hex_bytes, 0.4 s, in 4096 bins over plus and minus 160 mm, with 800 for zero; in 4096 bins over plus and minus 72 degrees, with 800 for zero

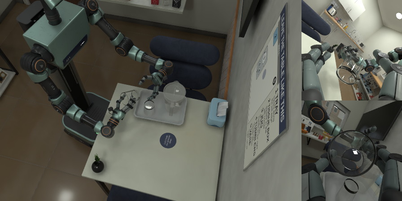R -156 1337 816, 49 -26 83, 68 -49 -55, 67, tips 0 -42 145, 12 41 147, -12 43 146. L -48 1289 835, -59 -12 -80, -50 -72 48, 95, tips 0 56 145, 12 -55 147, -12 -55 147. Base. Camera 1580, -1 86 51, 100 1 0

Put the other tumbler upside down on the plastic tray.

956A8E78D6E09496BF94A8008008008008008008008008008547EE80F7448B46D83F2800800800800800800800800800800800800
